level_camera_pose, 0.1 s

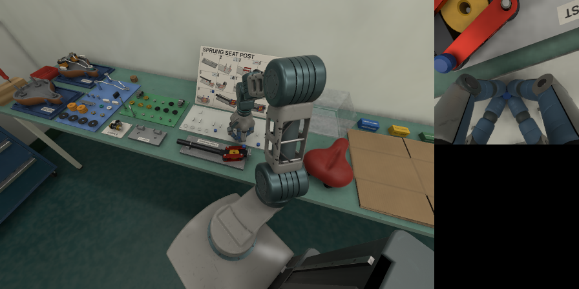R 110 651 549, 0 100 0, -13 0 99, 11, tips 0 -14 157, 15 0 157, 0 16 157, -15 0 157. Camera 1462, 0 79 61, 100 0 0
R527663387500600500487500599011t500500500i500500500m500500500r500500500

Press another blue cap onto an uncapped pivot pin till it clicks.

R526655385500600500487500599000t500506497i491500496m500491495r508500496
